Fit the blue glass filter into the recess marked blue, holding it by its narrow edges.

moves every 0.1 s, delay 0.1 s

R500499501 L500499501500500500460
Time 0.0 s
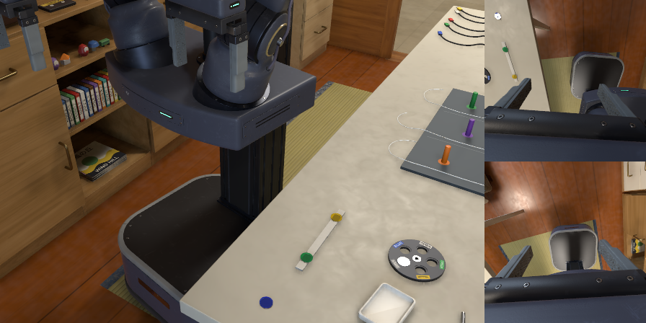C535 R413585442500600500427500569110e408515519 L490582419500600500427500569110e537508480

L503502494500501500460
L507507483500502500460
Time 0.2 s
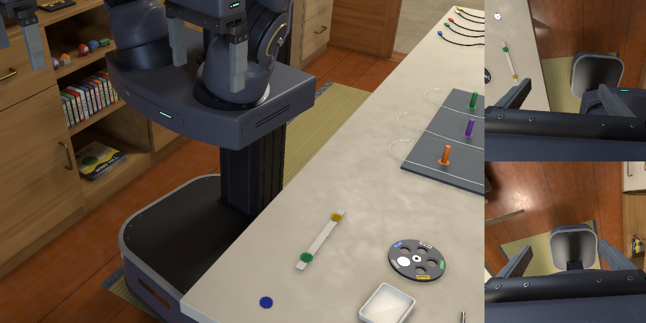C535 R413585442500600500427500569110e408515519 L490582419500600500427500569110e537508480

L512513468500503500500
L516519456499503500460
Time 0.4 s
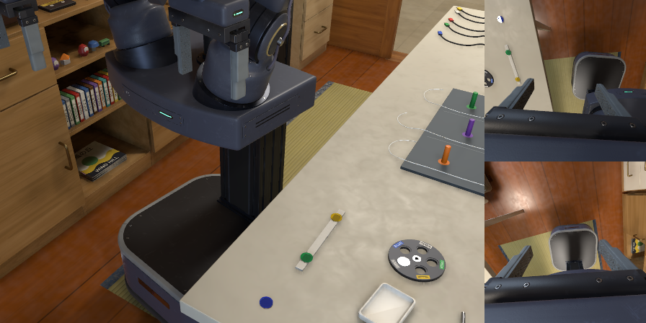C535 R413585442500600500427500569110e408515519 L492584415500600500429500570093e536508478

L518523450499504500460
L519525449499505500460
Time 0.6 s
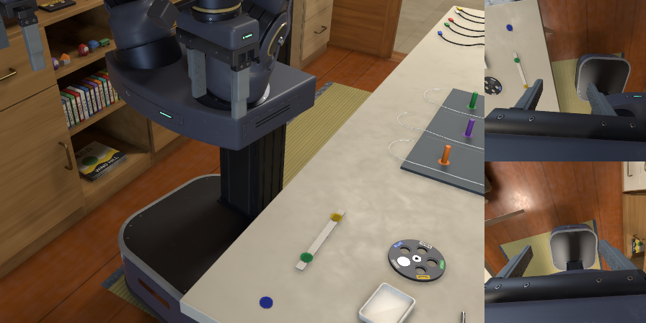C535 R413585442500600500427500569110e408515519 L495589405500600500430500572065e532507472

L519527450499505500469
L519530450499505500500
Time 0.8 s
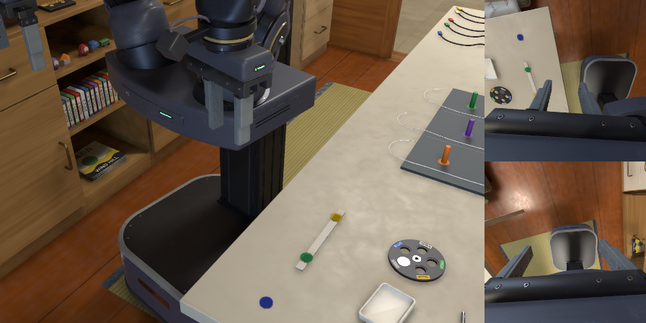C535 R413585442500600500427500569110e408515519 L500595392500600501434499575029e526509460

L518532451499504500500
L517535453499504500500
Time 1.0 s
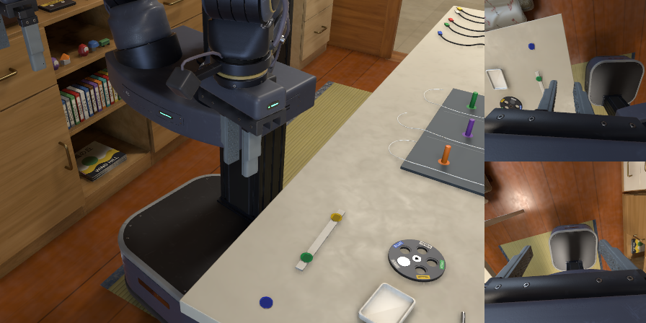C535 R413585442500600500427500569110e408515519 L504602382500600501436499577026e522511451

L515540457499505500500
L514544461499505500500
